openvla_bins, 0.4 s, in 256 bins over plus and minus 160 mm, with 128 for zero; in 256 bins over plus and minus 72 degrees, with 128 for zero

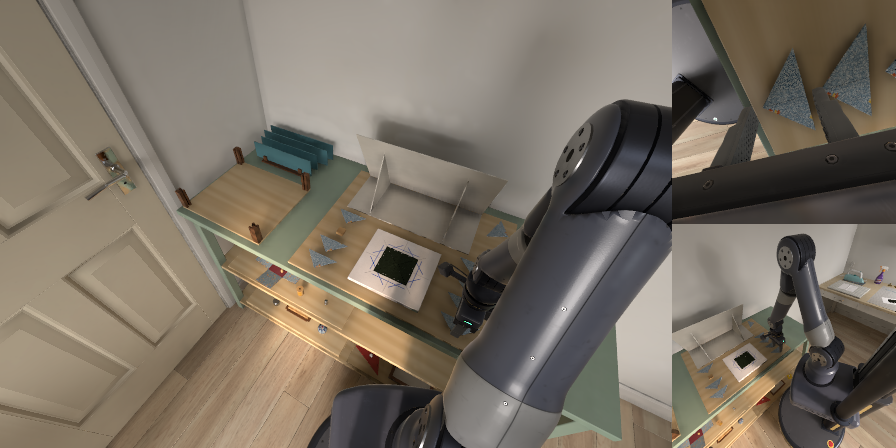R 300 235 718, 0 66 75, 51 -65 56, 56. Base. Head 5 49. Camera 752, 0 -66 -75

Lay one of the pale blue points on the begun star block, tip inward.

130 133 131 128 127 127 131 128 128 128 128 128
